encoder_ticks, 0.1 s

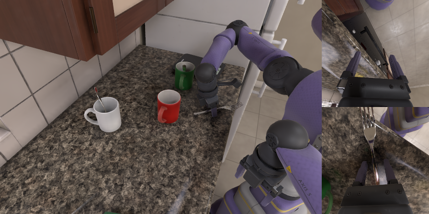R joints 42 101 -49 135 100 -88 45, 176 -284 15, -31 4 -95, 14 99 0, 40. L joints 95 28 -76 125 95 -102 107, 276 35 82, 4 1 -100, -18 98 0, 68. Torso joints 340. Camera 564 167 548, -28 -68 -68, -93 37 1
2524,3195,1495,3587,3191,1044,2555,40,3127,2368,1179,3470,3126,888,3267,68,340

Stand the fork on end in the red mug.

2524,3196,1495,3587,3192,1044,2554,0,3127,2368,1179,3470,3126,888,3267,68,340
